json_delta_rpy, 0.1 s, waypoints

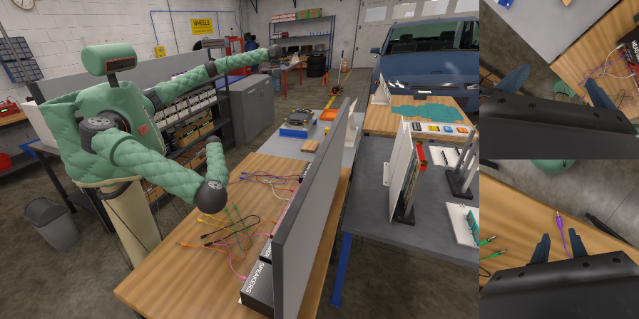R 472 65 80, 0 0 -100, -24 97 0, 36. L 839 494 468, -1 0 -100, 18 -98 0, 110. Base. Camera 755 -1054 814, -12 86 -49, 99 8 -10

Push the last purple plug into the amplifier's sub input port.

{"right": {"position": {"x": 0.0, "y": 0.0, "z": -4.0}, "rotation": {"roll": -0.1, "pitch": 0.3, "yaw": 0.9}, "grip": 0.23}, "left": {"position": {"x": 0.1, "y": -0.2, "z": 0.3}, "rotation": {"roll": 0.0, "pitch": 0.0, "yaw": -0.3}}}
